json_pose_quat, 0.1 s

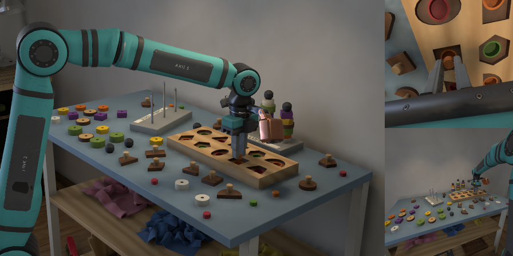R 721 -3 880, 0 0 -100, 91 42 0, 19. Camera 119 -1397 1512, 29 89 -34, 95 -31 1
{"arm": {"position": [0.721, -0.003, 0.880], "rotation": [0.002, -0.539, -0.842, -0.001], "gripper": 0.019}}

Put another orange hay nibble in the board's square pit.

{"arm": {"position": [0.722, -0.002, 0.869], "rotation": [0.002, -0.535, -0.845, -0.001], "gripper": 0.016}}
